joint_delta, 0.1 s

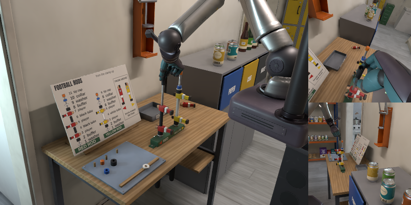R joints 0 42 61 112 103 -89 0, 450 185 303, 41 6 -91, 21 -98 3, 2, tips 15 35 124, 16 59 125, 7 45 62, -10 43 56, -22 42 50. Torso joints 721. Base. Camera -320 895 652, 69 -60 -41, -64 -77 4

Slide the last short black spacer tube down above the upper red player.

R462579445509437519572498t502511496i502489496m500500500r500500500l501500500
